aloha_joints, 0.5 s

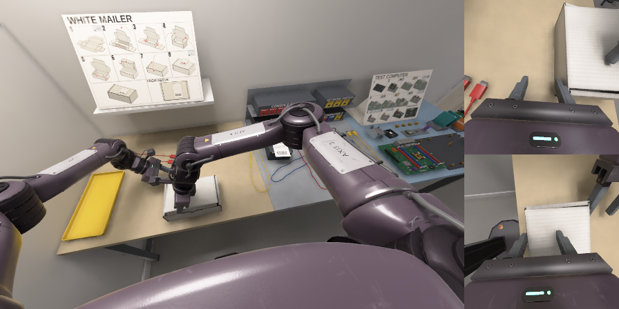R joints 82 7 -103 92 -56 -6 84, 397 134 100, 0 34 -94, 100 -3 -1, 60. L joints 71 35 -100 52 -58 42 22, 551 181 44, -13 -67 -73, -99 4 14, 55. Torso joints 832. Base. Camera 131 -15 687, 60 -14 -79, -22 -98 0
[1.245, 0.613, -1.740, 0.904, -1.004, 0.742, 0.378, 0.50, 1.437, 0.116, -1.802, 1.609, -0.977, -0.113, 1.473, 0.54, 0.832, 0.000, 0.000, 0.000]

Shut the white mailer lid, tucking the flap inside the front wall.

[1.245, 0.613, -1.740, 0.904, -1.004, 0.742, 0.377, 0.50, 1.401, 0.104, -1.803, 1.527, -0.973, -0.030, 1.430, 0.54, 0.832, 0.000, 0.000, 0.000]
